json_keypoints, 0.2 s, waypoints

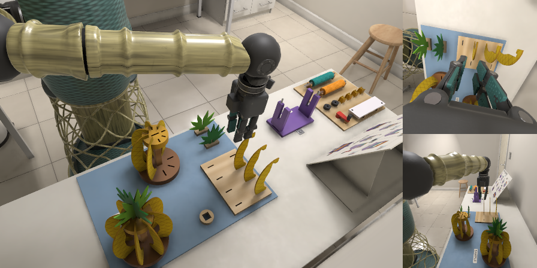R 640 351 204, 0 -1 -100, 100 5 0, 25. Camera 1047 52 760, -59 27 -76, 36 93 5
{"arm": {"points": [640.3, 352.4, 324.3, 617.5, 350.1, 204.4, 662.4, 352.3, 204.3]}}

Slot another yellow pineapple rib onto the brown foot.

{"arm": {"points": [647.2, 360.6, 318.1, 625.7, 356.7, 198.0, 670.1, 364.3, 198.2]}}
